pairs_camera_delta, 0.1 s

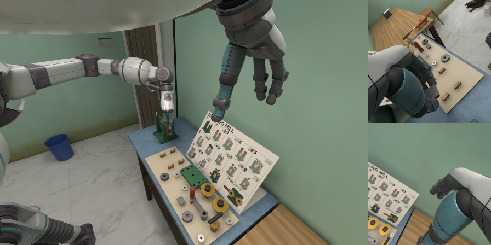R 122 -40 337, 1 83 56, 83 -32 45, 119, tips 21 -14 152, 30 130 154, 6 130 155. L -95 -6 933, -1 80 59, -26 -58 78, 23, tips 22 -35 153, 34 -78 154, 10 -78 154. Camera 721, -1 -83 -56

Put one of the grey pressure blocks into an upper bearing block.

R: position x=+0 y=+0 z=+0 rotation rx=-0.1 ry=+0.0 rz=+0.0 thumb thumb_x=+0 thumb_y=+0 thumb_z=+0 | L: position x=-6 y=-32 z=+35 rotation rx=+0.1 ry=-8.4 rz=-5.5 grip=-15 thumb thumb_x=+1 thumb_y=-18 thumb_z=-5 index index_x=-1 index_y=+8 index_z=-3 middle middle_x=-1 middle_y=+10 middle_z=-4
